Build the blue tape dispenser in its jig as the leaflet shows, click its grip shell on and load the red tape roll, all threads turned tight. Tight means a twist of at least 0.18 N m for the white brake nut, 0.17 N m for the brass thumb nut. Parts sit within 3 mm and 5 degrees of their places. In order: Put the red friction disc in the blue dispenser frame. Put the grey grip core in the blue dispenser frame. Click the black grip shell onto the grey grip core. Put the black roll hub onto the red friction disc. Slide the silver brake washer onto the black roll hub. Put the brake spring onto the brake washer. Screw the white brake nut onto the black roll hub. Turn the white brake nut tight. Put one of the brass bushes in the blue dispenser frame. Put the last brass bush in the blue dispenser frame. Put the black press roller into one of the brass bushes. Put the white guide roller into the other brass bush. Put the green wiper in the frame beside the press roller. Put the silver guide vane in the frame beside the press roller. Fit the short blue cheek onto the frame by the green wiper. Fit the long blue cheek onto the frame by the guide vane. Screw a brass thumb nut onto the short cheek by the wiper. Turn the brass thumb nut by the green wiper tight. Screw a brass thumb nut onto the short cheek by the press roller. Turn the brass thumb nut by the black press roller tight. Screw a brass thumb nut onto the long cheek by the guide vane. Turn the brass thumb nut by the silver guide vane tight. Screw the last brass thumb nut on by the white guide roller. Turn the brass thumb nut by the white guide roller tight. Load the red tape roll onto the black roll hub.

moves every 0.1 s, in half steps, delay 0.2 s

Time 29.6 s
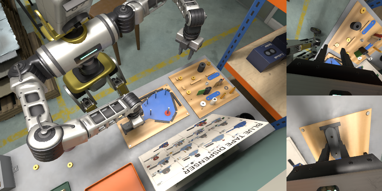C562 R482695314495600497452501588029e431614275 L547665390500600500577500436042e530622460

hold
hold
R500486500
R500462500
R502432501500496500500
R507404502500490500500
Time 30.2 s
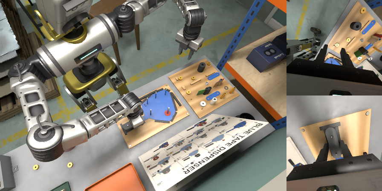C562 R482693314495600497452501588038e431611275 L547665390500600500577500436042e530622460

R517406508502468500500
R531432517502432500500
R543464522502408500500
R548486525504402499500e534508520
R550498527504402499500
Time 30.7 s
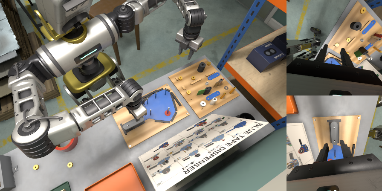C562 R487672317497600496423500564038e432604278 L547665390500600500577500436042e530622460

R552502528504402499500
R548510525504410499500
R540518521504428499500
R526524514502452500500
R510524508500478500500
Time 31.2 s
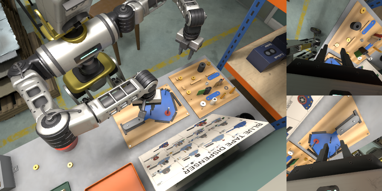C562 R501672324500600499402500481038e442610285 L547665391500600500577500436042e530622460

R502518501
R500512500
R500506500
hold
hold
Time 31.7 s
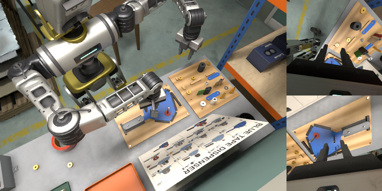C562 R503677325500600500406500466038e444613286 L547665390500600500577500436042e530622460

hold
R500516500500500500488
R498532500
R498538500
R500534500
R500520500
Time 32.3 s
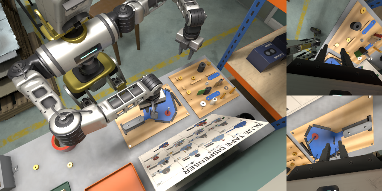C562 R503682325500600500406500466026e444616285 L547665390500600500577500436042e530622460

hold
R500502500
hold
R500500500500500500474
hold
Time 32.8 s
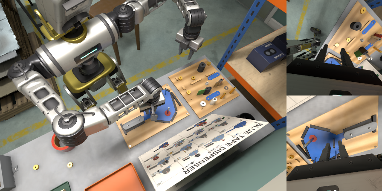C562 R503685325500600500406500466026e445617286 L547665390500600500577500436042e530622460

hold
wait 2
R500496500499500502500
R502492500499500504500
R502490501498500507500
R502490501497500505500
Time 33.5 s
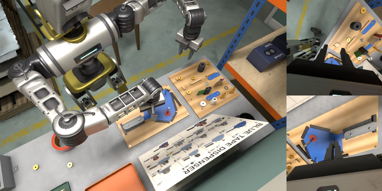C562 R503685325499600499406499466005e445617286 L547665390500600500577500436042e530622460

R500494500497500503500
R498496499
R495498497
R495498497
R495500497500500500500
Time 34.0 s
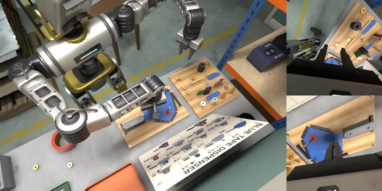C562 R503684325496600498406495466005e446616287 L547665390500600500577500436042e530622460

R497500497501500498500
R498502499
hold
R500502498
hold
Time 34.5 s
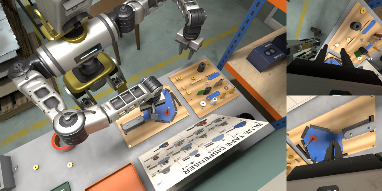C562 R503684325498600498406497466005e445616286 L547665391500600500577500436042e530622460

hold
R500500498500502500520
hold
hold
hold
hold
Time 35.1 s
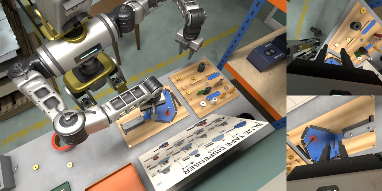C562 R503684325497600499406497467025e445617286 L547665390500600500577500436042e530622460

hold
R498478499500498500520
R494456493500500500500
R479446466500512500500
R462450437500524500500
R449468414500530500500e427474446
R443490403500534500500e420488446
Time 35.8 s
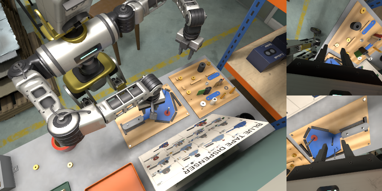C562 R499675320497600499404497472045e438611281 L547665391500600500577500436042e530622460

R440500402500538500500e415496449
R440500400500540500500e413498456
R440500400500542500500e415500464
R440500400500544500500
R440502400500546500500
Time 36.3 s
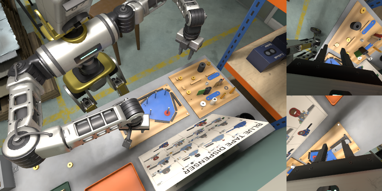C562 R483672293498600500400498507045e414609268 L547665390500600500577500436042e530622460

R440502400500548500500
R440500400500550500500
R440500400500550500500
R442500399498548500500e442502498
R442500399498548500500e455498501
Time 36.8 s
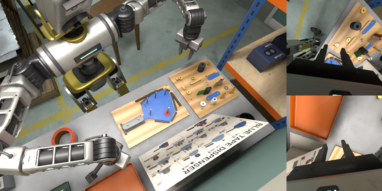C562 R466672265499600501414498551045e393611263 L547665390500600500577500436042e530622460

R442498401500550500500
R440500402500550500500
R440502400498546500500
R440502400498546500500
R440500400498544500500
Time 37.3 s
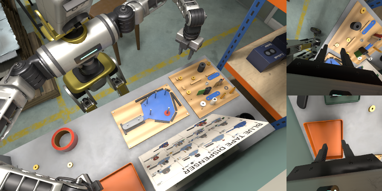C562 R449673237500600501447499585045e383613264 L547665391500600500577500436042e530622460

R440500400498542500500
R442506401498540500500
R445518406498538500500
R459550428498534500500
R476578454498528500500
